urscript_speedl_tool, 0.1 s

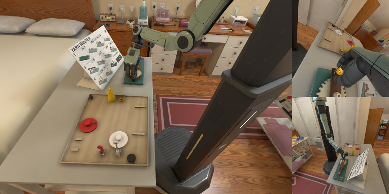R -56 550 773, -2 100 1, -39 0 -92, 30, tips 19 32 148, 31 80 150, 8 81 150, -13 48 80. Base. Camera 630, 4 70 71, 100 -5 0

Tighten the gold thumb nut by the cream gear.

speedl(in_tool([-0.002, -0.004, -0.004, 0.03, 0.02, -1.54]), a=5)
rq_move(199)
set_thumb([0.001, 0.037, 0.000])
set_index([0.000, -0.034, 0.000])
set_middle([0.001, -0.028, 0.001])
set_ring([0.000, 0.000, 0.000])
set_base([0.000, 0.000, 0.00])
